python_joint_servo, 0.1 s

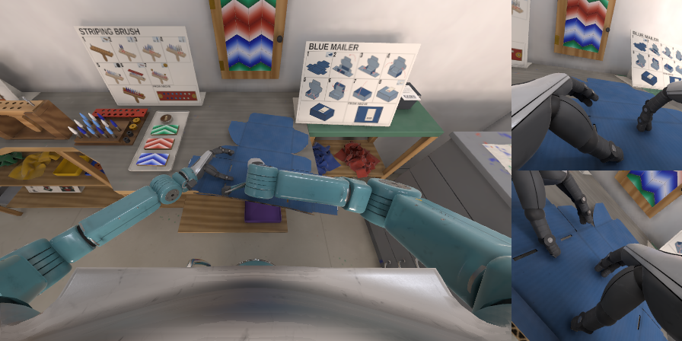R joints 51 14 -80 107 9 -94 81, 419 5 16, 2 0 -100, 100 0 2, 84, tips 15 -2 124, 21 96 125, 4 97 125. L joints 21 42 -49 98 47 -4 52, 479 94 28, 16 -84 -52, -97 -4 -23, 86, tips 15 4 124, 21 -97 126, 4 -97 126. Torso joints 337. Base. Head 0 57. Camera 125 0 539, 54 0 -84, 0 -100 0
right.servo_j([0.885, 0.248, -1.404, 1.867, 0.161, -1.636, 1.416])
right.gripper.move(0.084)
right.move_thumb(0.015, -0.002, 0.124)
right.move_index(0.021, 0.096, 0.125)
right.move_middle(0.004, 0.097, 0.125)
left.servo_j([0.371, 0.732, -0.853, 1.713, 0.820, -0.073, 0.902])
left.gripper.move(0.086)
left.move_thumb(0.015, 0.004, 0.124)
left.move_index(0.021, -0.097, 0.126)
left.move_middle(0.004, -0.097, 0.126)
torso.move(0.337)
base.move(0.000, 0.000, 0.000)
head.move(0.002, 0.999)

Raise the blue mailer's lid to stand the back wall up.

right.servo_j([0.876, 0.251, -1.410, 1.837, 0.168, -1.601, 1.411])
right.gripper.move(0.069)
right.move_thumb(0.015, 0.007, 0.126)
right.move_index(0.021, 0.097, 0.125)
right.move_middle(0.006, 0.100, 0.126)
left.servo_j([0.379, 0.733, -0.860, 1.709, 0.824, -0.071, 0.903])
left.gripper.move(0.085)
left.move_middle(0.004, -0.096, 0.126)
head.move(0.003, 0.998)
